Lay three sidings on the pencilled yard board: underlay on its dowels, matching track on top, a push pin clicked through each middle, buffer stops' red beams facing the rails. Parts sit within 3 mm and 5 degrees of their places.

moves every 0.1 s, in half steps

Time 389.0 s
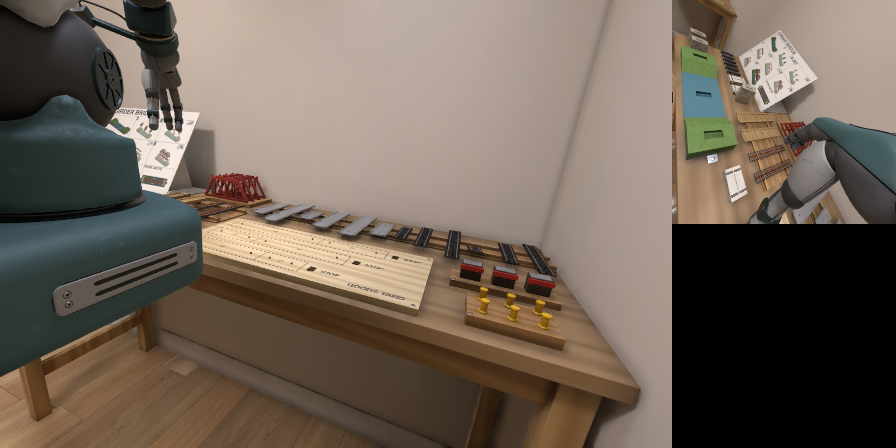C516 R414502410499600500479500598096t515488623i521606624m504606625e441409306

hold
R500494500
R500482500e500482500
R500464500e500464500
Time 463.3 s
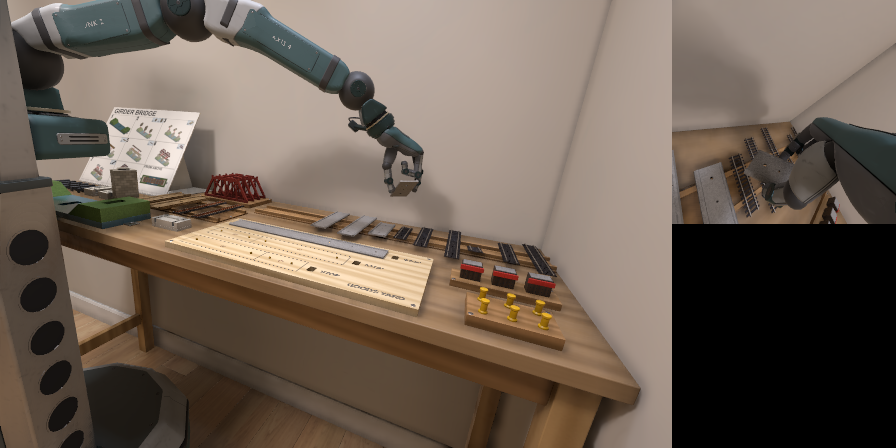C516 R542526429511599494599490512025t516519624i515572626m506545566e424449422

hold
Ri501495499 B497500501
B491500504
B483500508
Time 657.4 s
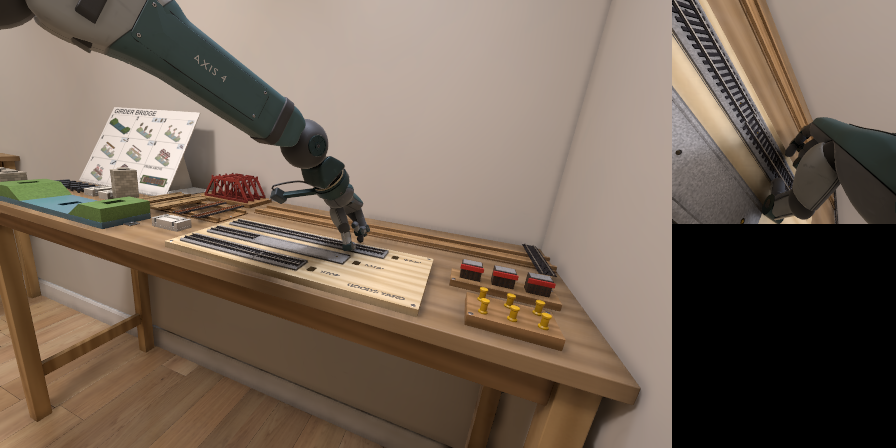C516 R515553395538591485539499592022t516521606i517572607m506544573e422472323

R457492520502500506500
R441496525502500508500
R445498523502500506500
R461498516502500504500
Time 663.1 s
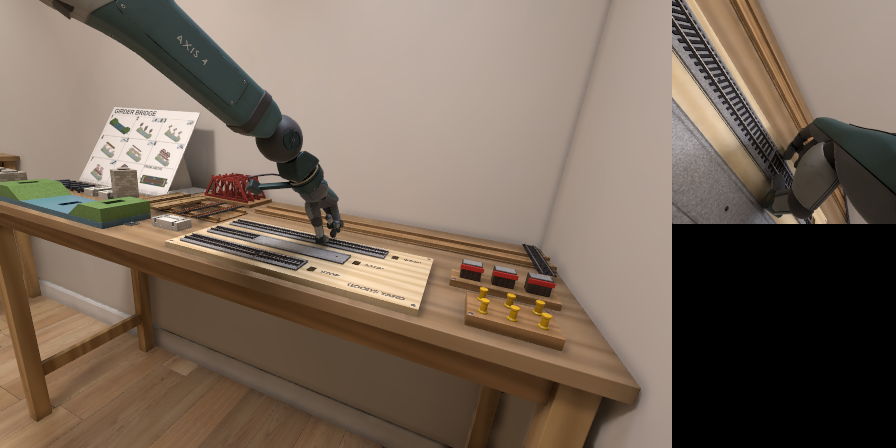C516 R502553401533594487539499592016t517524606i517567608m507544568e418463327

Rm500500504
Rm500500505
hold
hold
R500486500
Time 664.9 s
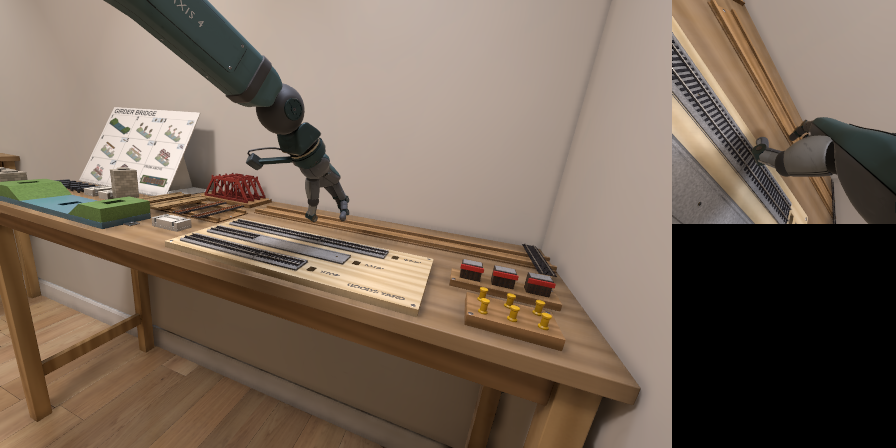C516 R502542401533594487539499592031t566560601i520623612m503589626e417455325

Rt490544473i506517489m501563477
Rt488522486i504506494m501514491
Rt492504500i503498502m500493505
Rt495492511i503488511m500445521
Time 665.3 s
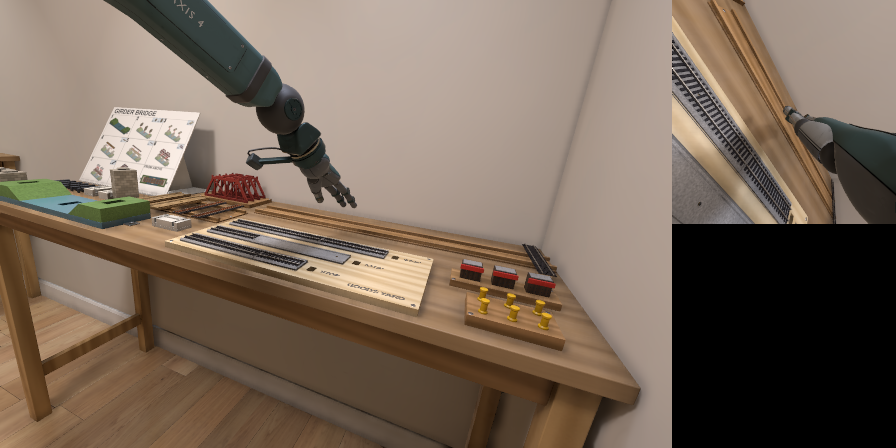C516 R502542401533594487539499592025t560602575i526640600m504645610e417455325

Rt488485517i503481516m501404494
Rt479480516i502478516m501406455
Rt478485509m500445439
Rt484492503i500490505
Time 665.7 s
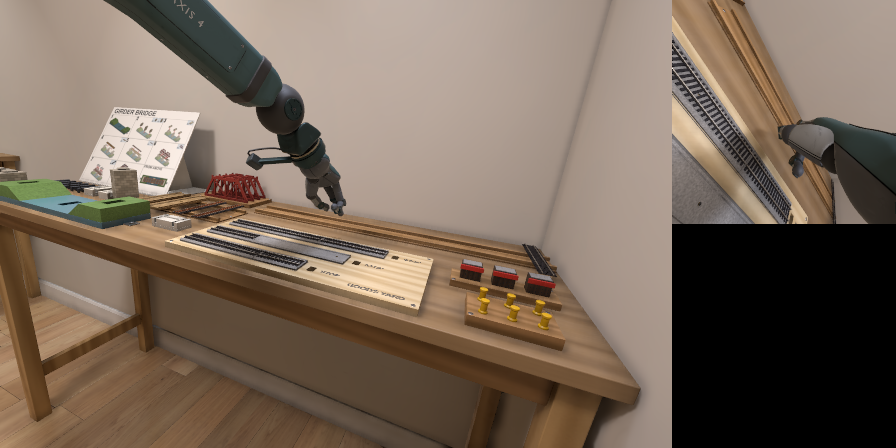C516 R502542401533594487539499592000t540583594i529618618m505541580e417455325

Rt493496501i500492503
Rt499497501m500500495
R496498502
R481496513500500502500
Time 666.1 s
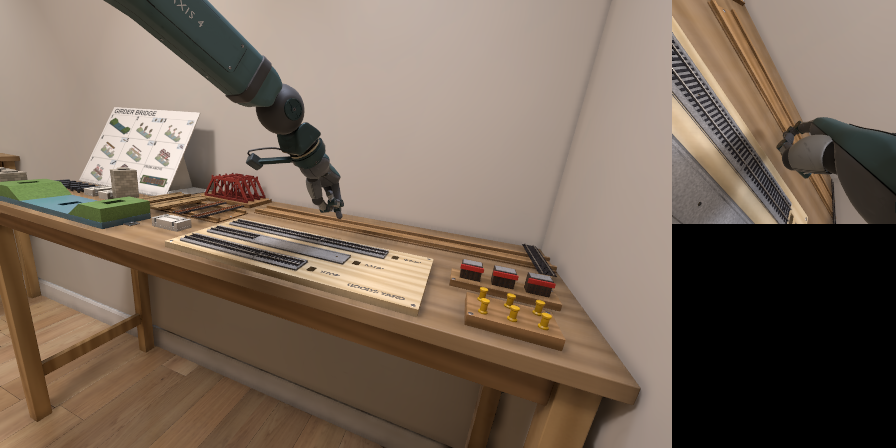C516 R502542401533594487539499592000t533579595i529610621m505540564e417455325

R461492528502498504500t499499500
R440488543504496506500
R425484552504496508500
R415484555504496508500
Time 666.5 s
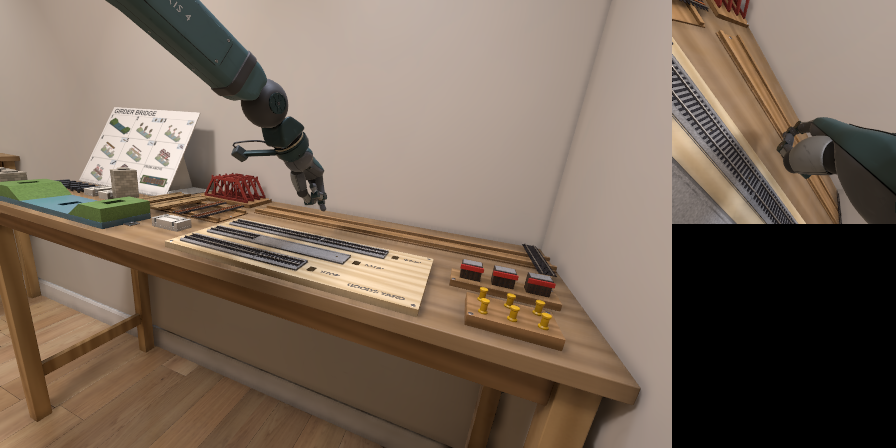C516 R491540409530595490537498593000t533578595i529610621m505540564e412451329

R415484555504496508500
R413484551502494508500
R410484549502494508500
R408484547502496508500
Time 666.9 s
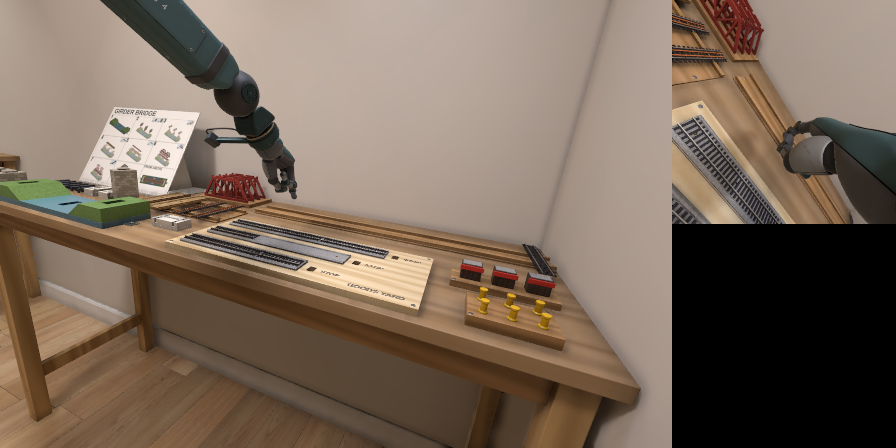C516 R473536419525597493534498594000t532578595i529610621m505540564e405445332

R408484545505496510500
R406484541502496508500
R404484539502496508500
R404482537502496508500
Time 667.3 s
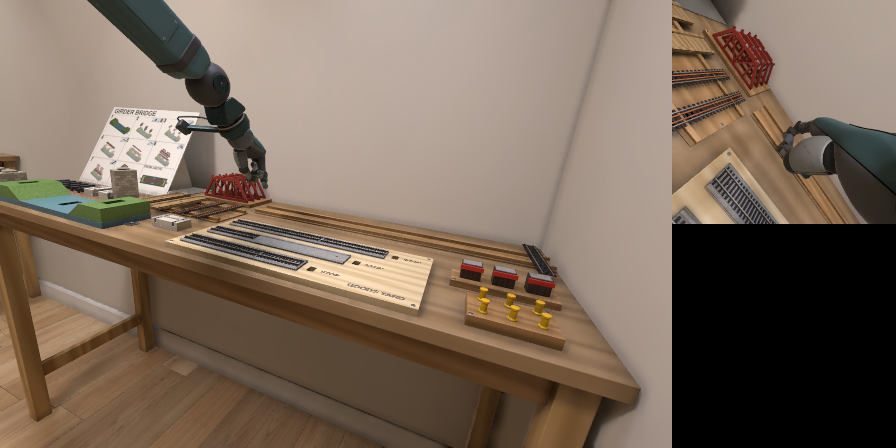C516 R454533428519598497531497595000t532578595i529610621m505540564e397440335

R404484533502496508500
R404484531502496508500
R401484529501496510500
R401482525501496510500
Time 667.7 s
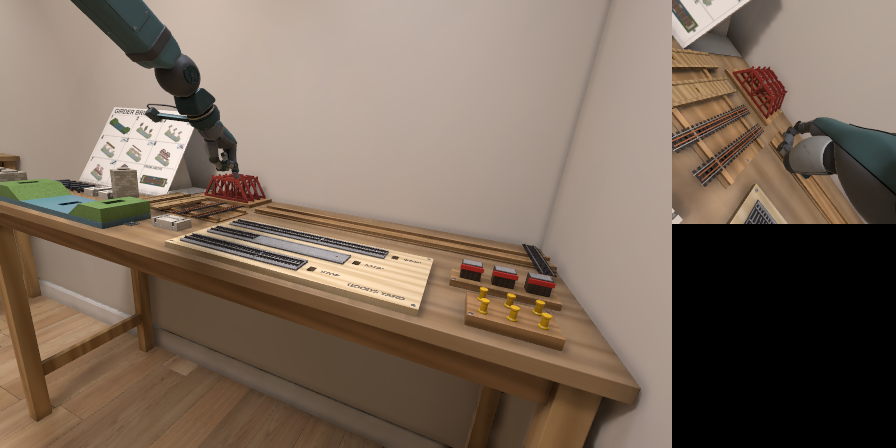C516 R434530434514599499528497596000t532578595i529610621m505540564e389435337

R399484521500494508500
R399482519502494508500
R401484517500496508500
R417486512500496508500
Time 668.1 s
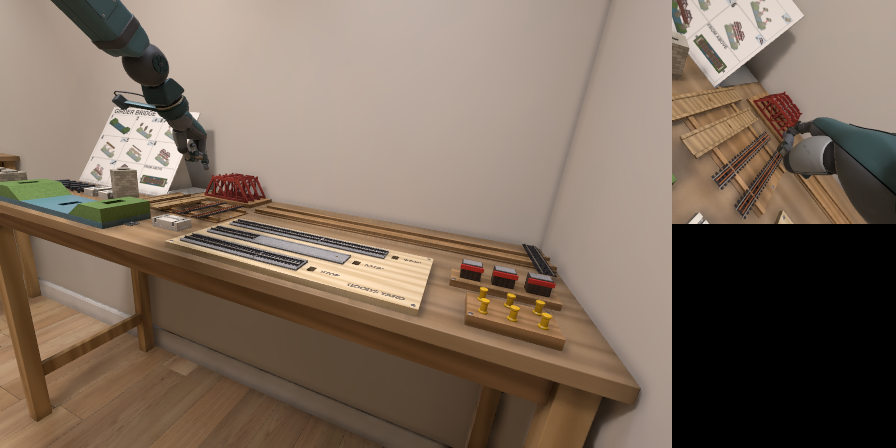C516 R413526438508600500524498597000t532578595i529610621m505540564e380430337

R434490508500498506500
R460494504
hold
hold
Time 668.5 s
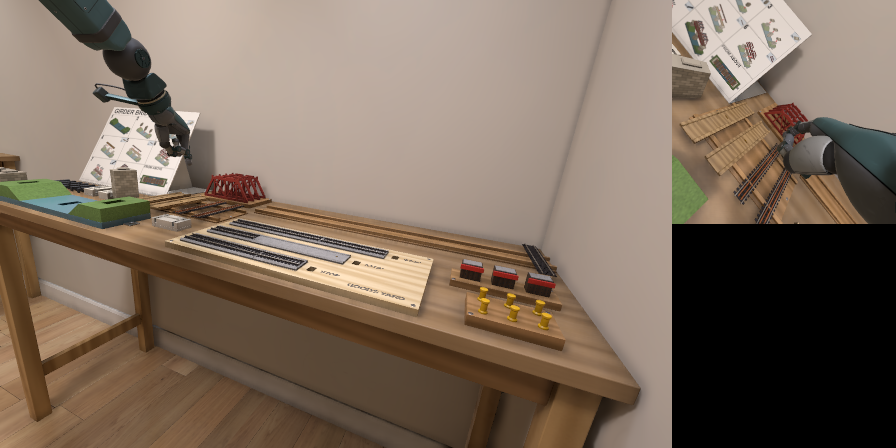C516 R404525439505600500523498597000t532578595i529610621m505540564e377428337

hold
B500500499
R500500500500500500500 B503500496
B508500489
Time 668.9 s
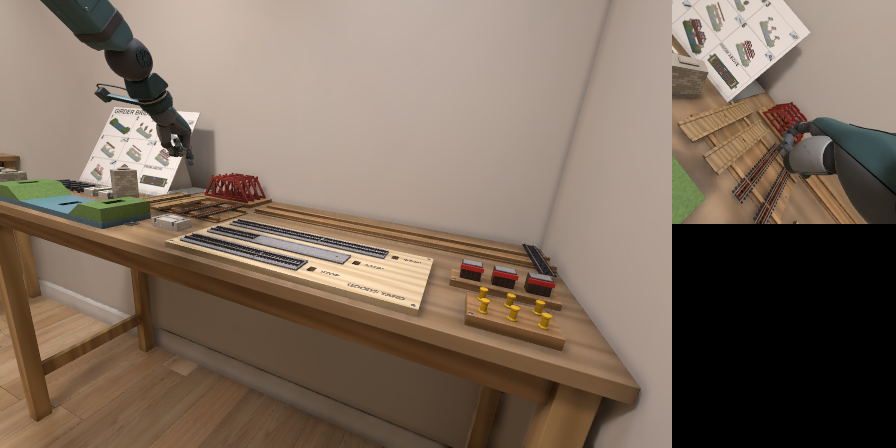C516 R407525439505600500525498597000t532578595i529610621m505540564e377428338

B514500482
B519500478
R500500500 B524500473
B529500466
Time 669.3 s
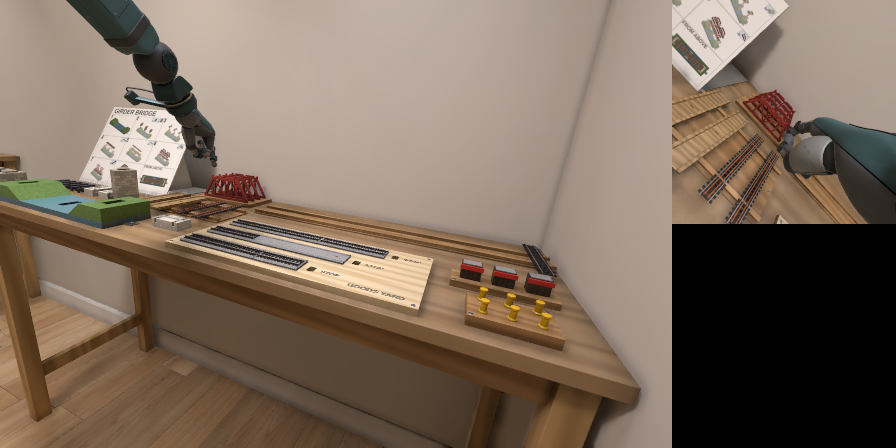C516 R421525442505600500534498594000t532578595i529610621m505540564e381428343

R502500500 B535499459
B539499451
R502502502 B543499445
B547499440
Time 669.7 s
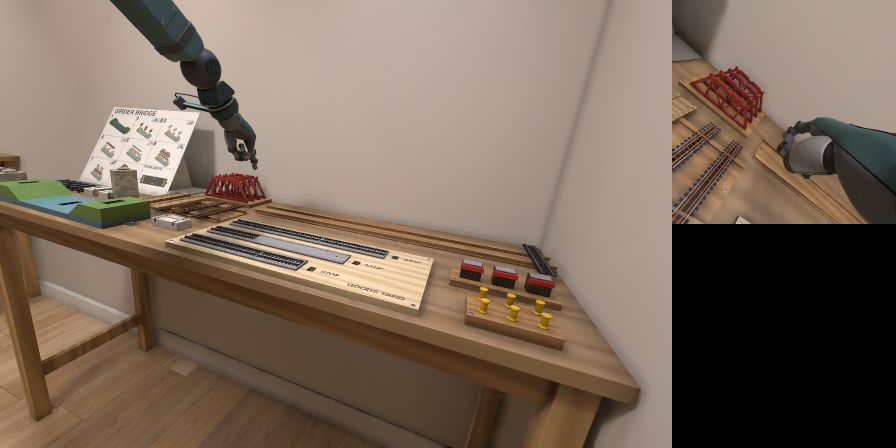C516 R446525446505600499549498587000t532578595i529610621m505540564e390428354

R502500499 B550498433
B553498426
B555497421
R502500499 B557497418
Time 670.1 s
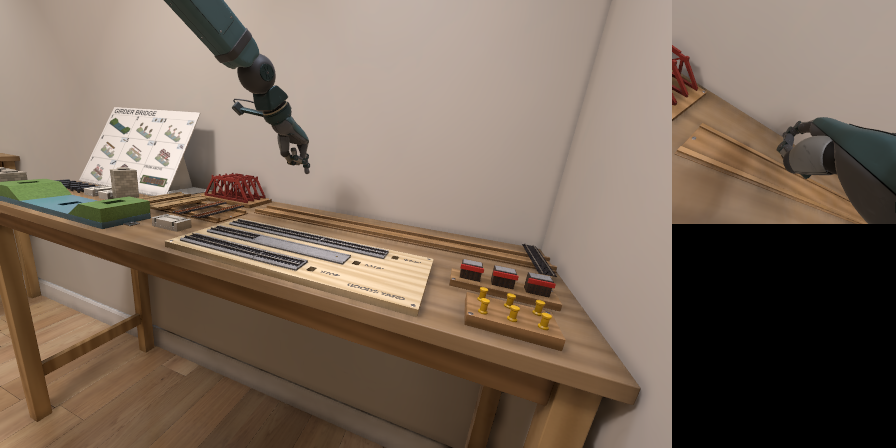C516 R479525445505600498567498575000t532578595i529610621m505540564e404428367

B558497415
B560496414
B560496411
B559496412
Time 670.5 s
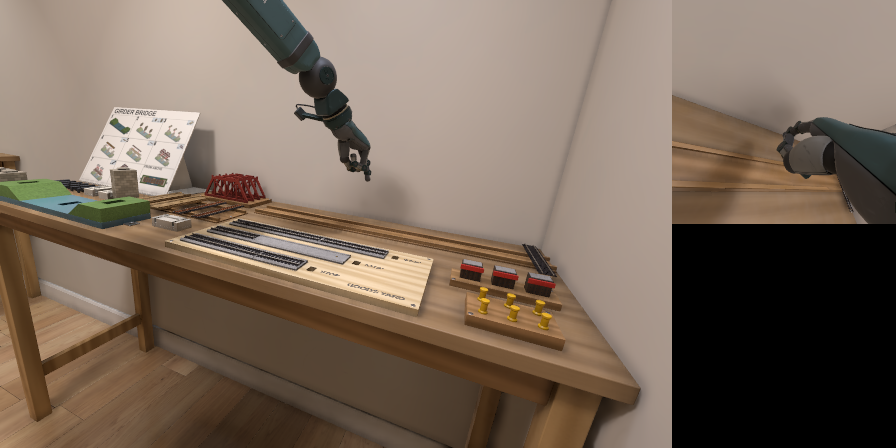C516 R516525434504600497583499556000t532578595i529610621m505540564e423428377

B558496414
B557496415
B556496419
B553496423
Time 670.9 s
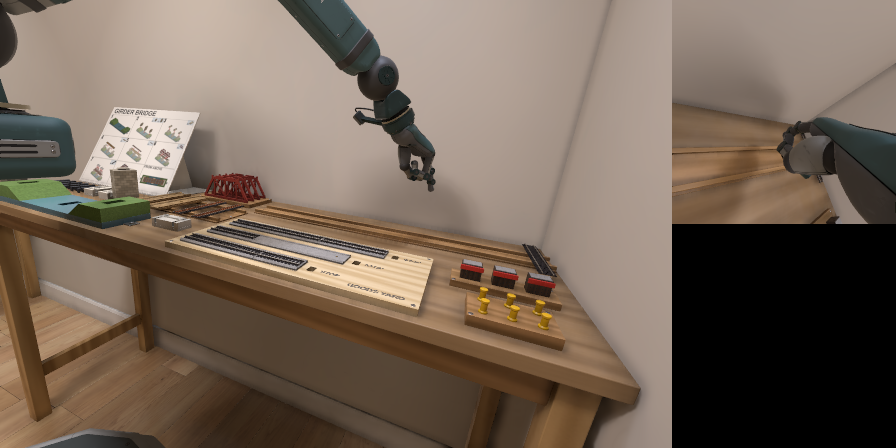C516 R547525415503600496594499534000t532578595i529610621m505540564e444428382

B550496427
B547497432
B543497439
B539497444
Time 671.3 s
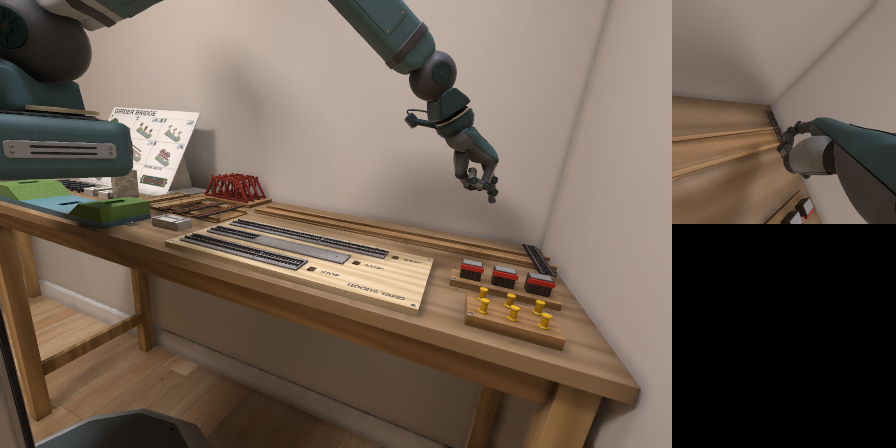C516 R568525394502600495599499515000t532578595i529610621m505540564e461428382

R500500500 B534498450
B529498460
B524499467
R498498499 B518499474
